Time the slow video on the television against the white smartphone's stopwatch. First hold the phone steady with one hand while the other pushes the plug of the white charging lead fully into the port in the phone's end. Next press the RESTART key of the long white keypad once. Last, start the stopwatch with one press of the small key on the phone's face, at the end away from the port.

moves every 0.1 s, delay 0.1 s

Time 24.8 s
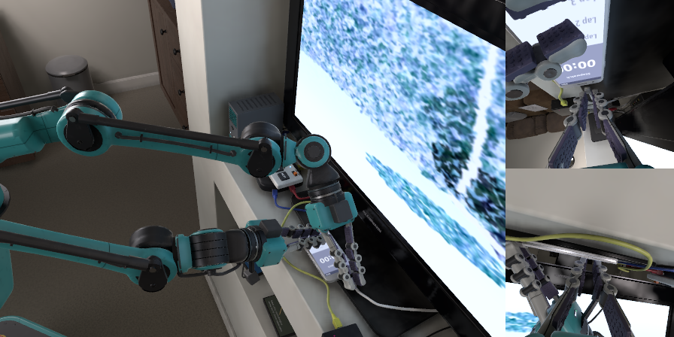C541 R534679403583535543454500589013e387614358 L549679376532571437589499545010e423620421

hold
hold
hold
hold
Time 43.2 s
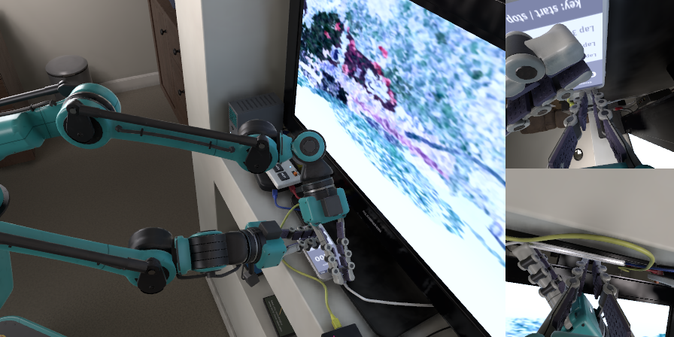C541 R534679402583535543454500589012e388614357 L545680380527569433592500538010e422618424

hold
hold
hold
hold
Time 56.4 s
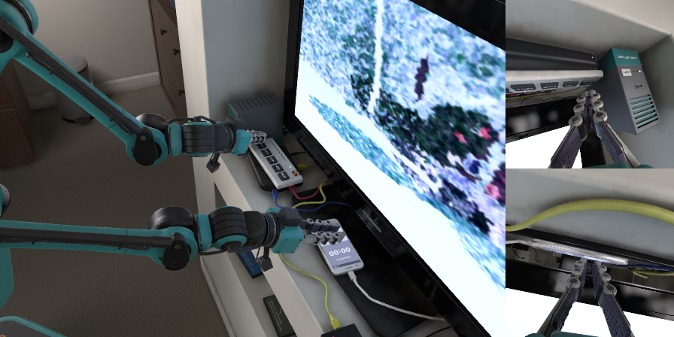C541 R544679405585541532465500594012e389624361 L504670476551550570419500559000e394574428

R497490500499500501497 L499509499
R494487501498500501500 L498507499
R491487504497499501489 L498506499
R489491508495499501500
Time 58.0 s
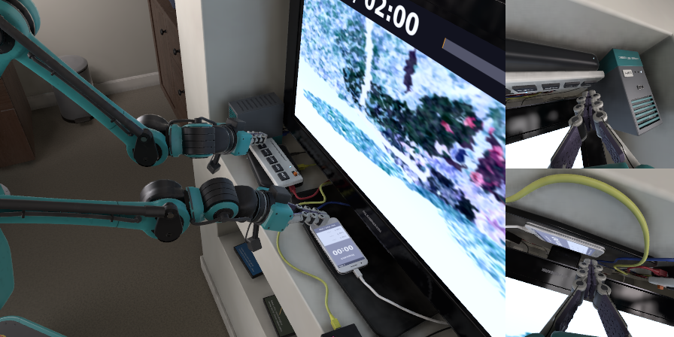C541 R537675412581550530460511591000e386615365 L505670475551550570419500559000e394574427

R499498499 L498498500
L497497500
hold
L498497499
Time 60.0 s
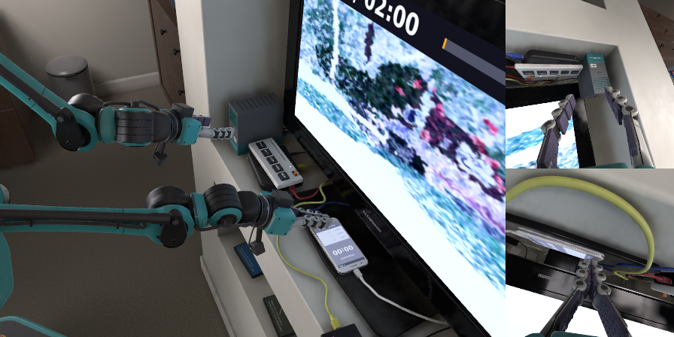C541 R539679413582549530460510591000e388621366 L478650460552550569420500560060e365558423

R495483497
R490475492
R481469482 L497497499
R474468472500500500510
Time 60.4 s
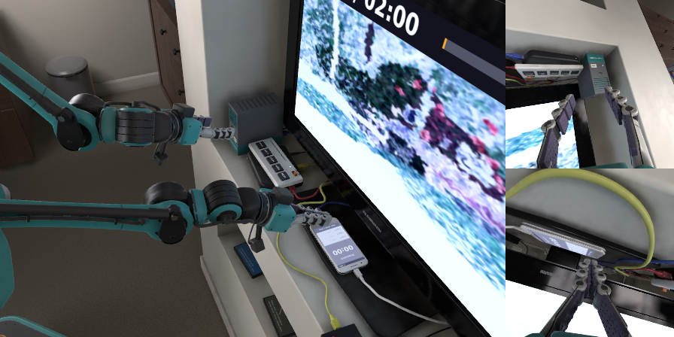C541 R538675412582549530460510591000e386616365 L479651460551550570420500560060e365558422

R468469466500500500508
R464470464500500500540
R460470469500499500540
R458471473500500500540
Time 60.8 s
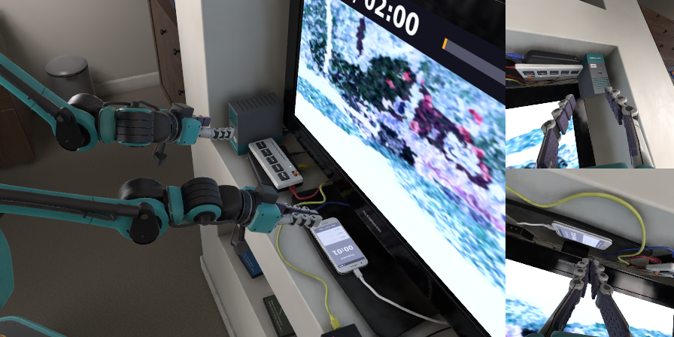C541 R529665403582549530460510591006e380598360 L478651460551550570420500560060e365558422

R461475480500500500540
R468480485500500501519
R480487491
hold
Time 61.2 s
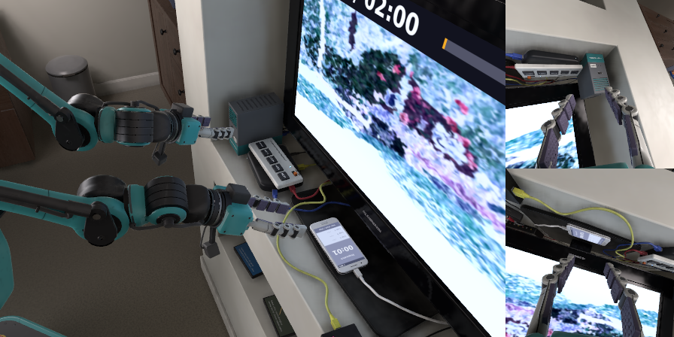C541 R517657395582549530460510591060e370584356 L478650460551550570420500559060e365558422

hold
hold
hold
hold
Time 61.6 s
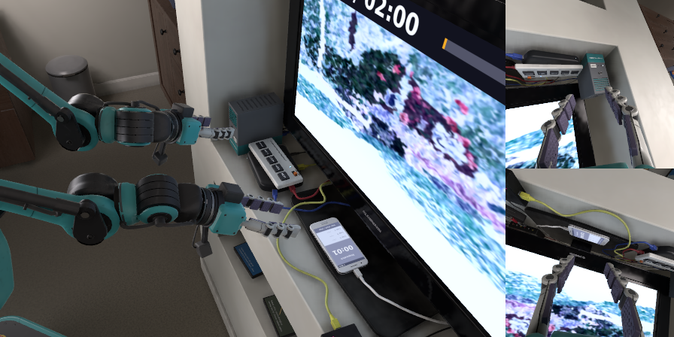C541 R515656394581550530460510591060e369582355 L478651460551550570420500560060e365558422

hold
hold
hold
hold
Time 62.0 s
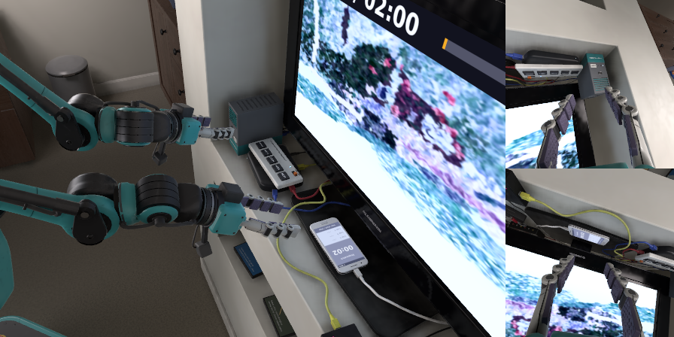C541 R514656394581550530460510591060e369582355 L478651460551550570420500560060e365558422

hold
hold
hold
hold
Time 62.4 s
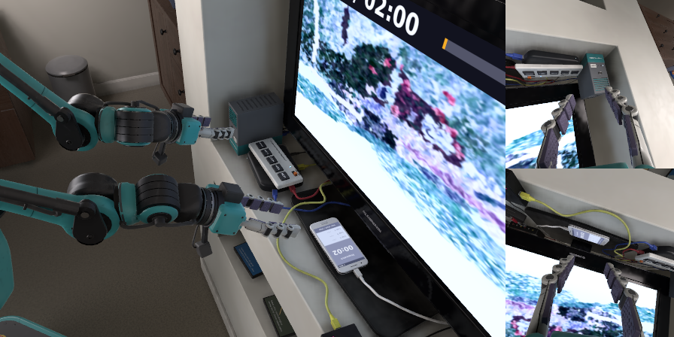C541 R514656394581550530460510591060e369582355 L478651460551550570420500560060e365558422

hold
hold
hold
hold
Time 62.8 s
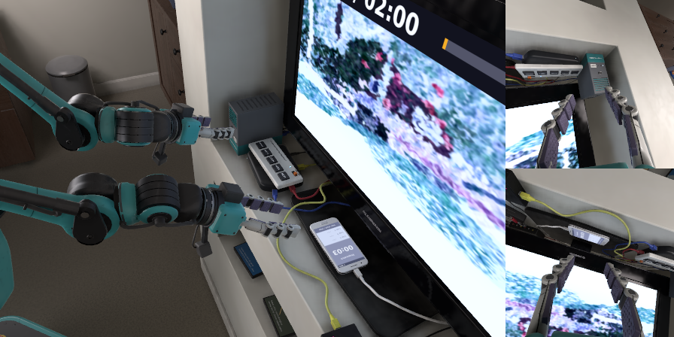C541 R514656394581550530460510591060e369582355 L478651460551550570420500560060e365558422

done
